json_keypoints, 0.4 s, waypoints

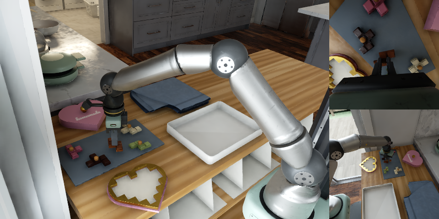R 352 -511 58, 0 -1 -100, -55 -83 0, 14. Base. Camera 741 166 695, -57 -62 -54, -76 64 6
{"arm": {"points": [351.3, -510.1, 177.9, 361.0, -496.7, 57.9, 342.4, -524.9, 58.0]}, "base": [0.0, 0.0, 0.000]}

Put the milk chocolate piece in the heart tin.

{"arm": {"points": [382.7, -444.3, 179.2, 392.2, -440.6, 59.3, 373.7, -448.2, 59.2]}, "base": [0.1, 0.0, 0.000]}
